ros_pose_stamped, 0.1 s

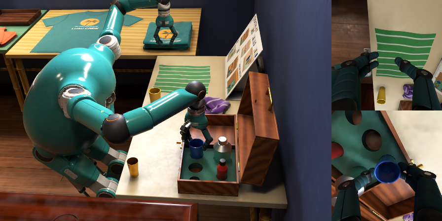R 553 -276 889, 1 0 -100, -87 50 -1, 47, tips 0 -32 145, 12 32 146, -12 32 146. L 345 430 972, 0 0 -100, 100 1 0, 35, tips 0 27 145, 12 -26 146, -12 -26 146. Base. Camera 640 -1384 1825, -14 81 -57, 99 13 -6
right_pose: {position: {x: 0.5531, y: -0.2757, z: 0.8886}, orientation: {x: -0.502, y: 0.865, z: -0.003, w: 0.004}}
right_gripper: {position: 0.0468}
right_thumb: {thumb_x: 0.0000, thumb_y: -0.0319, thumb_z: 0.1451}
right_index: {index_x: 0.0115, index_y: 0.0318, index_z: 0.1461}
right_middle: {middle_x: -0.0115, middle_y: 0.0321, middle_z: 0.1463}
left_pose: {position: {x: 0.3454, y: 0.4303, z: 0.9724}, orientation: {x: -0.703, y: -0.711, z: -0.001, w: 0.000}}
left_gripper: {position: 0.0353}
left_thumb: {thumb_x: 0.0000, thumb_y: 0.0265, thumb_z: 0.1451}
left_index: {index_x: 0.0115, index_y: -0.0258, index_z: 0.1464}
left_middle: {middle_x: -0.0115, middle_y: -0.0258, middle_z: 0.1464}
base: {forward: 0.0000, left: 0.0000, turn_left: 0.000}

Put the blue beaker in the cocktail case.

right_pose: {position: {x: 0.5530, y: -0.2757, z: 0.8851}, orientation: {x: -0.501, y: 0.865, z: -0.003, w: 0.004}}
right_gripper: {position: 0.0321}
right_thumb: {thumb_x: 0.0000, thumb_y: -0.0172, thumb_z: 0.1410}
right_index: {index_x: 0.0115, index_y: 0.0196, index_z: 0.1434}
right_middle: {middle_x: -0.0115, middle_y: 0.0200, middle_z: 0.1436}
left_pose: {position: {x: 0.3452, y: 0.4303, z: 0.9724}, orientation: {x: -0.703, y: -0.711, z: -0.001, w: 0.000}}
left_gripper: {position: 0.0358}
left_thumb: {thumb_x: 0.0000, thumb_y: 0.0269, thumb_z: 0.1452}
left_index: {index_x: 0.0115, index_y: -0.0262, index_z: 0.1465}
left_middle: {middle_x: -0.0115, middle_y: -0.0262, middle_z: 0.1465}
